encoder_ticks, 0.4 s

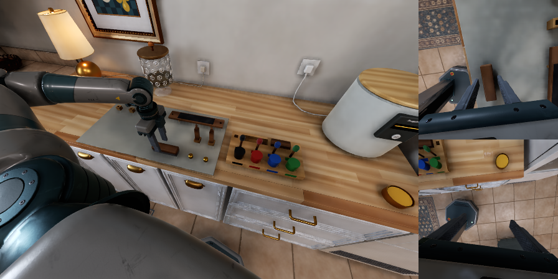R joints 158 78 -130 129 -63 103 -131, 370 -425 1226, 0 0 -100, 0 -100 0, 128. L joints 98 85 -110 135 -98 81 -26, 377 432 976, 0 0 -100, 97 25 0, 54. Torso joints 781. Base. Head 30 50. Camera 120 38 1502, 56 32 -77, 50 -87 0
3845,2930,564,3514,1326,3217,562,128,3157,3020,797,3579,928,2965,1757,54,781,0,0,2048,2389,2615

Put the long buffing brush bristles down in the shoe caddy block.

3846,2930,564,3514,1326,3218,562,128,3131,3016,784,3574,900,2938,1761,54,781,0,0,2048,2389,2615
